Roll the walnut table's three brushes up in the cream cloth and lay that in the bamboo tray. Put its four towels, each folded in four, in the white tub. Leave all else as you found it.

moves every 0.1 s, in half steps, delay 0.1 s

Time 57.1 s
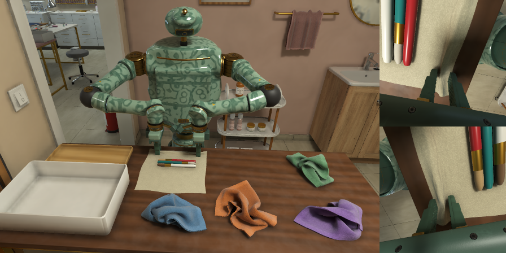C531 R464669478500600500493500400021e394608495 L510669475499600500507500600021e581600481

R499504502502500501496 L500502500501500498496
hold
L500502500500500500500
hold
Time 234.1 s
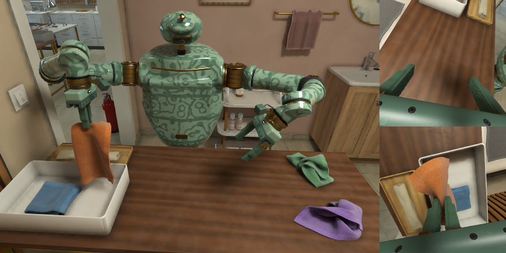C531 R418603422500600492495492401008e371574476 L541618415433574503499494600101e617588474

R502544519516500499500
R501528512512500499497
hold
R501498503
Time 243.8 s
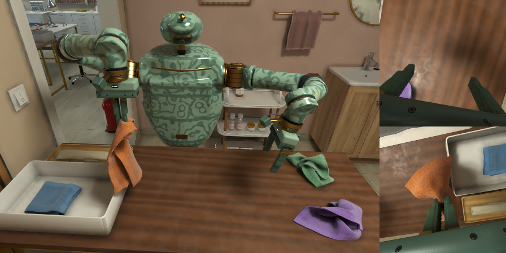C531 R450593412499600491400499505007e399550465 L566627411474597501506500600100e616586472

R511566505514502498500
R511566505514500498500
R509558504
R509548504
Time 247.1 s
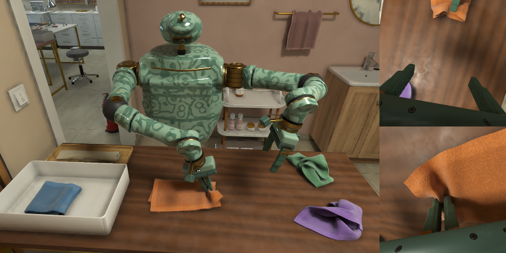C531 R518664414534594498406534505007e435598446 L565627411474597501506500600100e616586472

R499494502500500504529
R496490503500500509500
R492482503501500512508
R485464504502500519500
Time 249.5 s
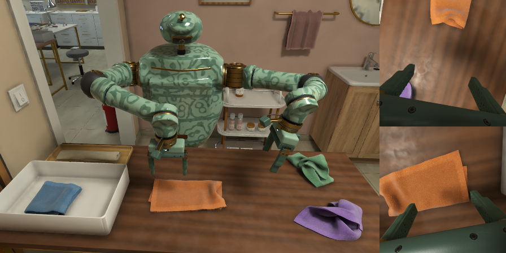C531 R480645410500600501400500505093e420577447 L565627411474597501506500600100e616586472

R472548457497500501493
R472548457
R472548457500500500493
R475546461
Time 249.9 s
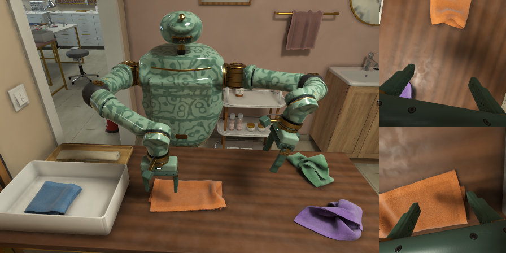C531 R474655400500600501400500505079e421586446 L565627411474597501506500600100e616586472

R486540475498502499493
R495534491
R500530500497500501493
R501532503
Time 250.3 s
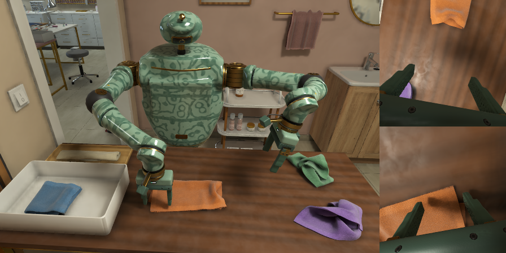C531 R472663397500600500400500506065e422592446 L565627411474597501506500600100e616586472

R501530503500500500493
R499526502
R500514500500500500493
hold
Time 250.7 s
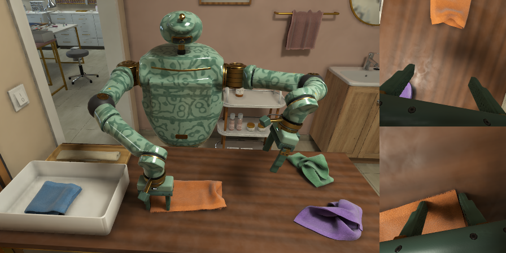C531 R473668397500600500400500505051e423595446 L565627411474597501506500600100e616586472

R499502502500500500493
hold
R499502502500500500496
R499502502499500502493
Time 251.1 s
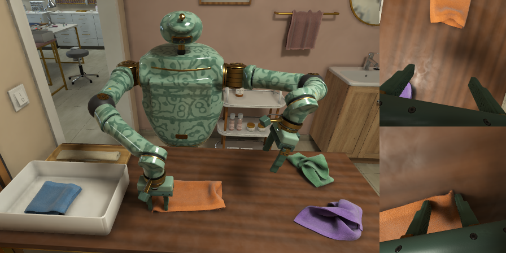C531 R473668397500600500400500505040e423595446 L565628411474597501506500600100e616586472

R500502500499500502493
R502502501500500500493
R502502501500500500493
R502502501500500500493
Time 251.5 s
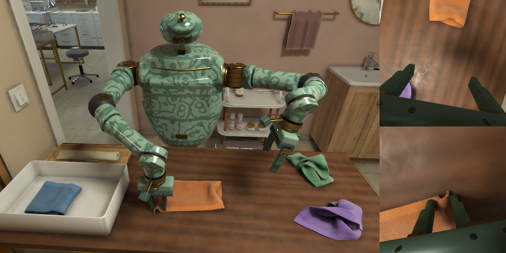C531 R473668397500600500400500505026e423595446 L565627411474597501506500600100e616586472

R502502501500500500493
R504502502500500500493
R504502502502500501493
R504502502502500501493
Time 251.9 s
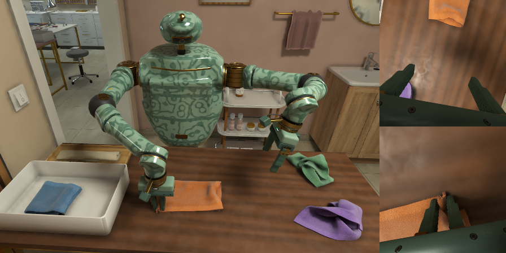C531 R474668396500600500400500505012e423595446 L565627411474597501506500600100e616586472

R504502502500500500496
R502502501500500500497
R502502501
R504502502499500502497
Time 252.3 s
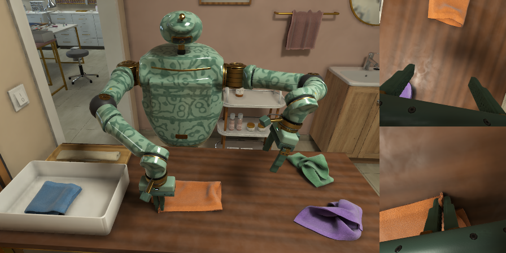C531 R474668396500600500400500505005e424595446 L565627411474597501506500600100e616586472

hold
R502502501500500500500
hold
hold
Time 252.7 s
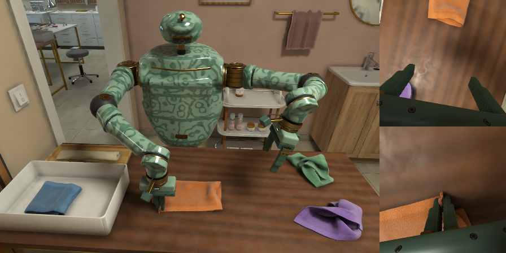C531 R474668396500600500400500505005e425595446 L565627411474597501506500600100e616586472

R502474510494500499500
R506450519488500501500
R508444529488500501500
R509454536488500501500
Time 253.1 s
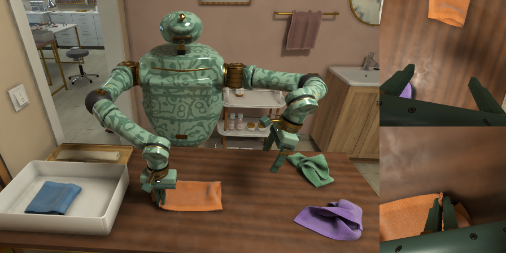C531 R476661400500600493400500505005e420589446 L565627411474597501506500600100e616586472

R508462538488500501500e479454507
R507464539488500501500
R508468542488500501500
R511472546488500501500
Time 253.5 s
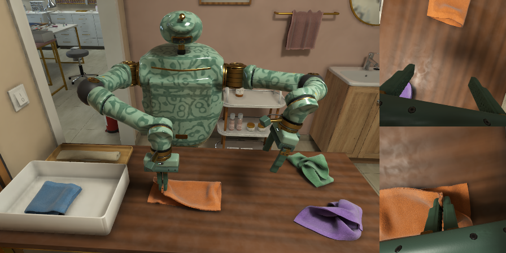C531 R477653408499599484400500505005e415579448 L565627411474597501506500600100e616586472

R511476546488500501500
R511478546488500501500
R511482546488500501500
R510486543490500502500
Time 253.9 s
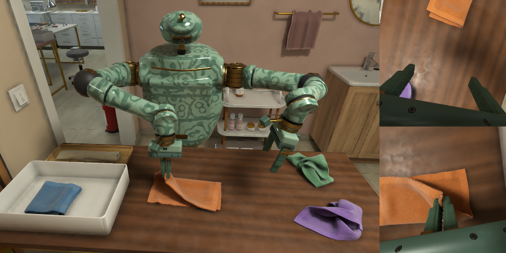C531 R479649418499597474400500505005e414573450 L565628411474597501506500600100e616586472

R508488542491500500500
R507490539493500501500
R505494525496500500500
R502498510
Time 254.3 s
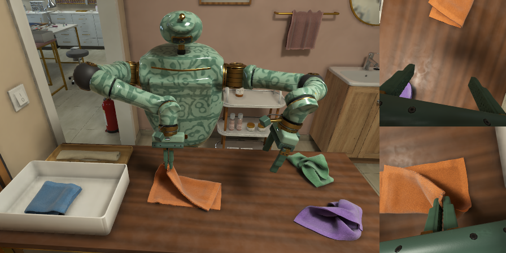C531 R481647425498595469400500505005e415569450 L565627411474597501506500600100e616586472

hold
hold
hold
hold
R499504484502500501500
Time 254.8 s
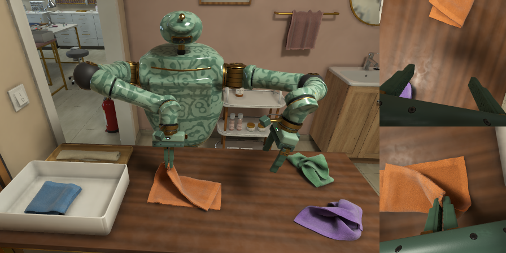C531 R481647426499595469400500505005e415568451 L565627411474597501506500600100e616586472

R498510468506500501500
R496512462507500499500
R496512462507500499500
R495518464509500500500
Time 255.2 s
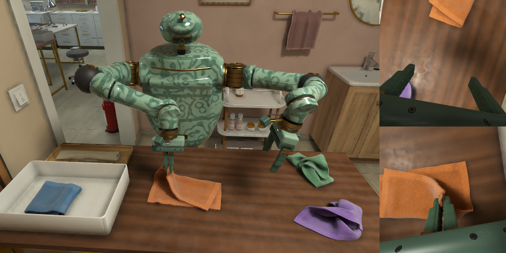C531 R480649419498596473400500505005e415573449 L565628411474597501506500600100e616586472

R494526466512500499500
R492530467512500499500
R491532469513500497500
R493534474513500497500
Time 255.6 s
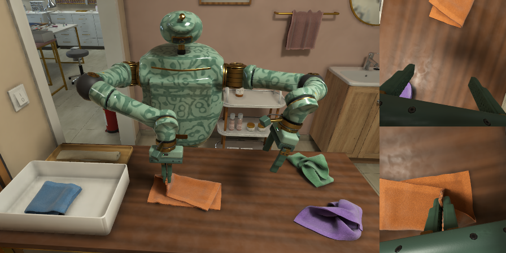C531 R479655411499598482400500505005e416580447 L565628411474597501506500600100e616586472

R493536479513500500500
R491536482513500500500
R490534484512500499500
R494520490507500499500
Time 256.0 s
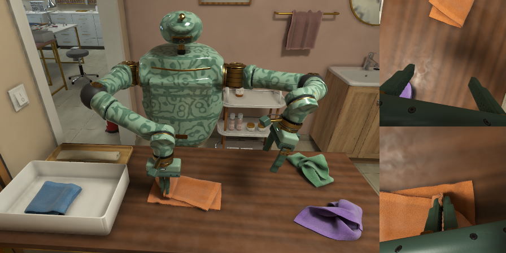C531 R477663407499600493400500506005e419588446 L566628411474597501506500600100e616586473

hold
R499500502
hold
hold
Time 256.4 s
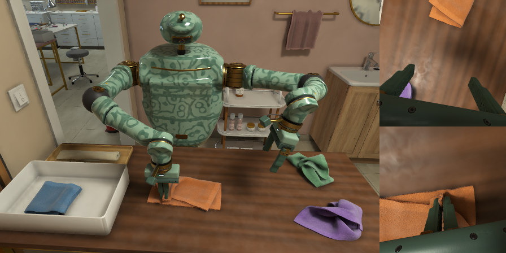C531 R477664406500600495400500505005e419589446 L566627411474597501506500600100e616586472

hold
R501478512497500501500
R501460521493500501500
R500450527493500501500
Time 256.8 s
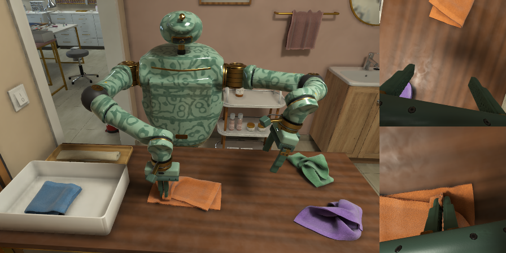C531 R477660408499600492400500505005e417585447 L565628411474597501506500600100e616586472

R500454531494500499500
R500460540493500501500
R499468551493500501500
R500470558493500501500
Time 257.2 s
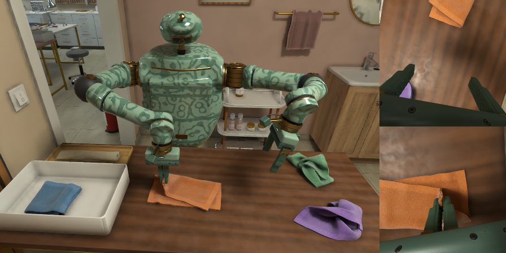C531 R477652416499599486400500505005e413577449 L565628411474597501506500600100e616586472

R499474560493500501500
R500486563
R500502567502500501500
R498510568506500501500
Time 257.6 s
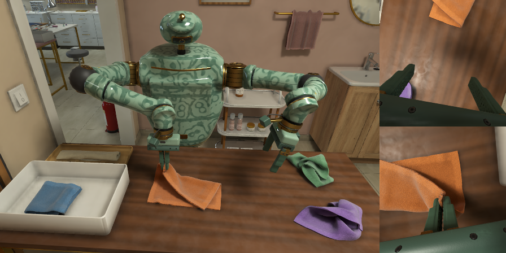C531 R477649430499599483400500505005e410571451 L565627411474597501506500600100e616586472

R498510564507500499513 L497500501500500500496
R499506542 L489504499499500497500
R499502515502500501523 L479508497499500497494
L474510494500500496500
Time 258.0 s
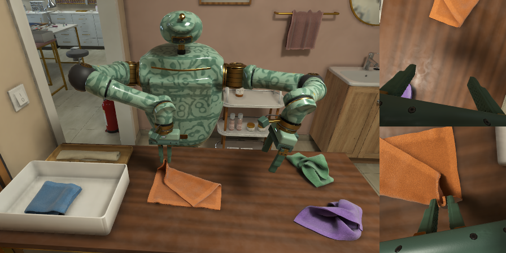C531 R476651438499599486400500506036e410570451 L563628411475597501505500600092e615586471

R501498498502498501500 L474512494500500496496
R497486496505490498500 L473510496498500495500
R495474491509482500503 L473510496498500495496
R493470488511478501500 L473510496500500496500
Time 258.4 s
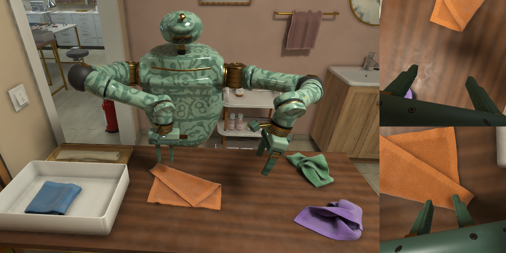C531 R476648437500599489400500499039e408570452 L558631409479598501505500600084e612586467

R494470486513476500500 L476512495500500496496
R494470486513476500500 L476510495500500496500e484494483
R493472488511476501500 L473510496500500496496e482490482
R492484485506472501500 L473510496498500495500e482496482
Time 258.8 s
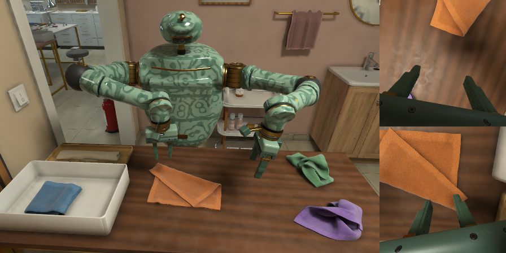C531 R474642434500600499402500481039e406570452 L552634408482598501505500600076e608585463

R492496480502468501500 L475510497498500495496
R491504478500466500500 L475512497
R491504478500466500500 L474510494499500497496
R493504479500466500500 L473510496500500496500
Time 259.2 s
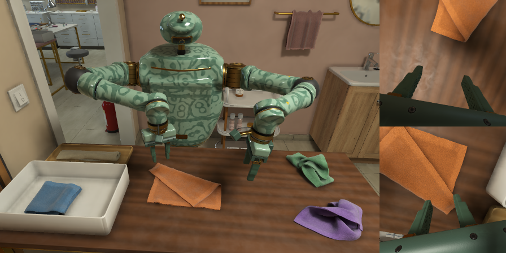C531 R473642429500600500410500457039e405574452 L547636407485599501505500600068e605585459

R493504479500466500500 L475510497500500496496
R493504479500464500500 L476510495498500495500
R491504478497464501500 L474510494498500495496
R491504478498466499500 L473510496500500496500
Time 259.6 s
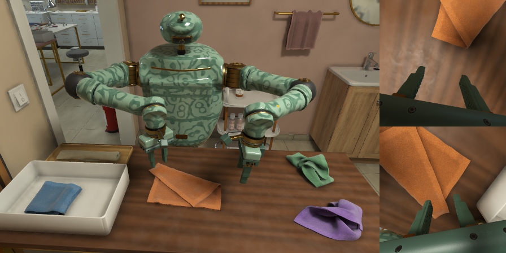C531 R471643424500600500424500435039e405578451 L541639405489599500505500600060e600585455

R491504478500466500500 L475510497500500496496
R493504479500466500500 L476512495500500496500
R493504479498466499500 L476512495500500496496
R493504479498466499500 L473510496500500496500
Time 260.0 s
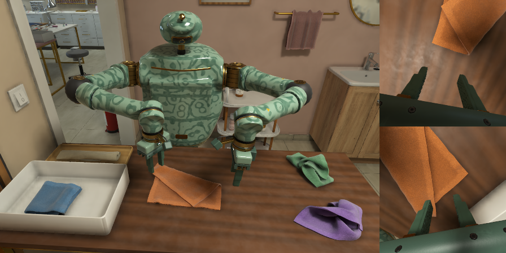C531 R470644420500600500443500418039e404582450 L536641404493600501505500600052e595586451

R490504479499464502500 L473510496498500495496
R492504480500464500500 L475510497
R493504479498466499500 L476510495499500497496
R493504479498466499500 L476510495500500496500
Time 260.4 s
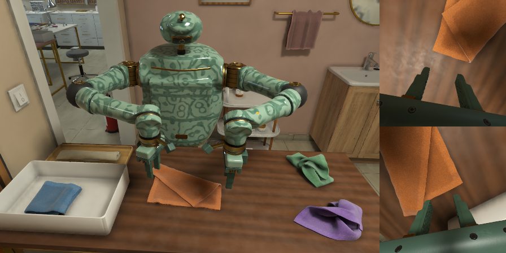C531 R468645415500600500467500406039e405586450 L530644403496600500505500600044e589586448

R491504478500466500500 L473510496498500495496
R491504478500466500500 L473510496498500495500
R492504480499468502500 L476510495500500496500
R495502488497480501500 L486506497
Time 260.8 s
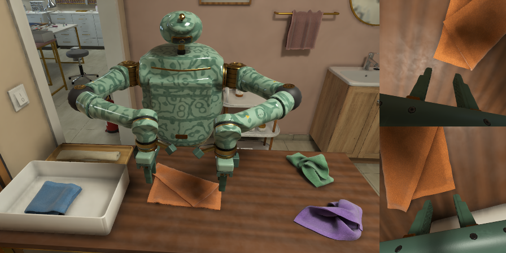C531 R466646410500600500491500400039e406589449 L525646401500600500505500600040e583587445

hold
hold
R502498501500500500500
hold
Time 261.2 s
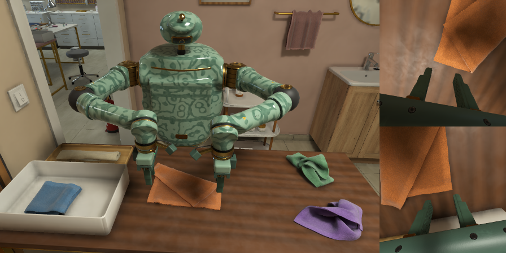C531 R466646409500600500495500400039e406590449 L524646401500600500505500600040e582587445

hold
R502522501500504500500 L496522503500504500500
R504546502500508500500 L491546505500508500500
R506560501500510500500 L489558504500510500500
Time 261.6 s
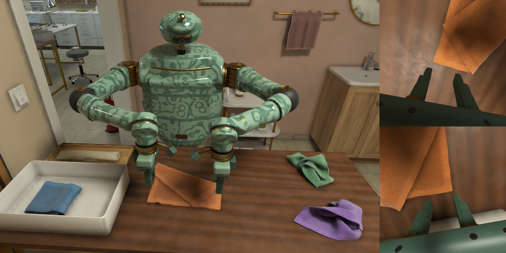C531 R466651409500600500492500400039e406593449 L523651401500600500508500600040e582590444

R504556500500510500500 L489556504498510499500
R504546502 L493546505
R502536501 L496536503
R502532501 L499530502
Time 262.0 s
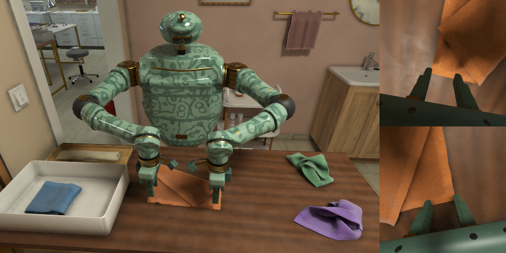C531 R467662409500600500488500401039e408599449 L522662402500600500513500599040e580596444

R499532502 L502530501
R499528502 L502530501
R499524502 L499526502
R500514500 L499514502
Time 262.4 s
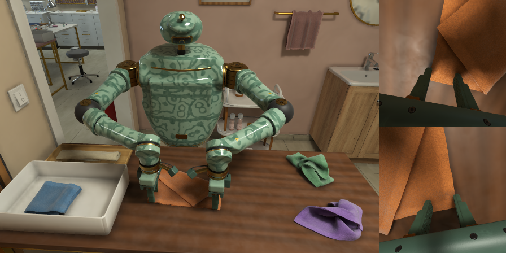C531 R467668409500600500488500401039e408603450 L522668402500600500513500599040e580600444

hold
R499502502
L500502500
R499502502500502500494 L500502500500500500493
R501502503 L501502503
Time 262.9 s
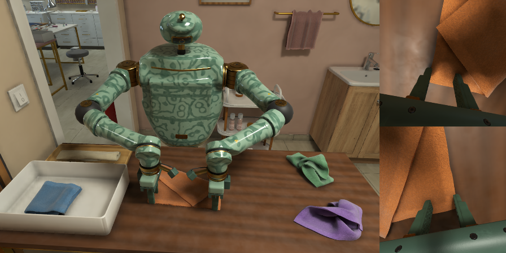C531 R467668409500600500487500401033e408603450 L522669402500600500513500599034e580600444

R501502503500500500493 L501502503500500500493
R500502504 L500502504
R500502504500500500494 L500500504500500500493
R500502504
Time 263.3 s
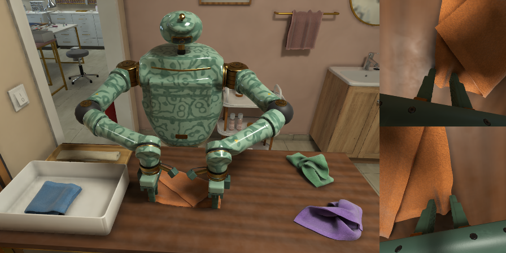C531 R467668410500600500487500401020e408603450 L522669402500600499513500599020e580600444

R500502504500500500493 L503502504502500501493
R500500504 L502502505
R500502504500500500495 L502502505500500500495
R500502504
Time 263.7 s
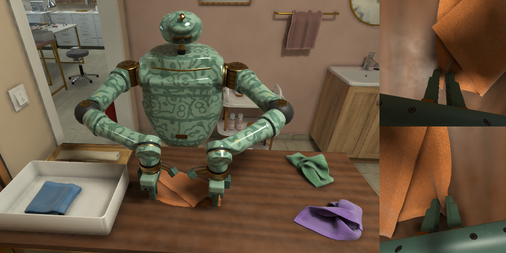C531 R467668410500600500487500401006e407603450 L522669403500600500513500599007e580600444

R500502504500500500497 L500502504500500500497
R502502505
R502502505 L500502504
hold
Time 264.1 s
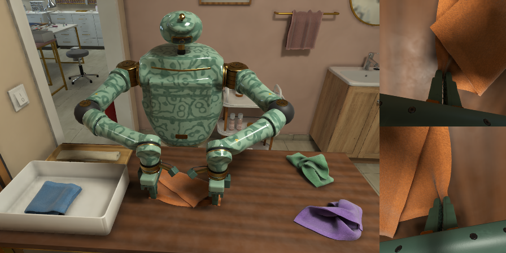C531 R467668411500600499487499401004e407603450 L522669403500600500513500599004e581600444

hold
hold
R500480500 L500480500497500501500
R499460497496498500500 L501458498496500500500
R500446491493498501500 L499446493494498499500
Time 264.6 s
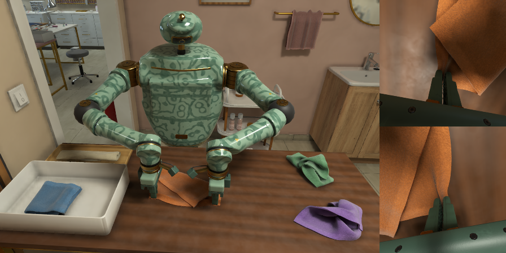C531 R467666410500600499487499401004e406601450 L522666403500600498513502599004e582598445

R500444487493498501500 L498444490494498499500
R498440481495498502500 L500442487493498501500
R498440481495498502500 L500440487495498502500
R500438482493498501500 L500438487495498502500
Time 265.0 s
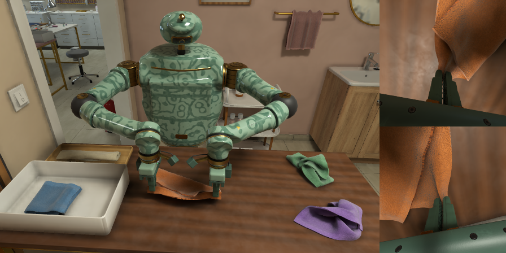C531 R467654407499600494489494401004e407594449 L522654401500600494511506599004e583591445

R502436483493498501500 L499436488494498499500
R500432482493496501500 L499432488494496499500e496458500
R500432482 L500430487493496501500e498454504
R500430482494498499500 L500428487493498501500
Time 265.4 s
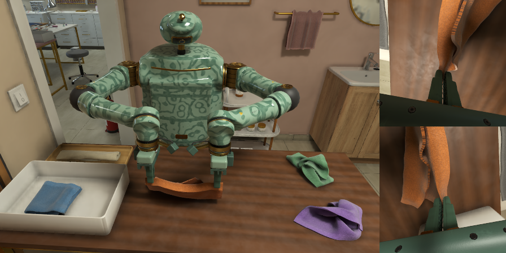C531 R467640403499599489491489401004e408586449 L522640398500599489509511599004e582583445

R500426482493498501500 L500428487493498501500
R499424484493498501500 L497426487493498501500
R500422482493496501500 L498422486495496502500
R500420482493496501500 L500418487495496502500
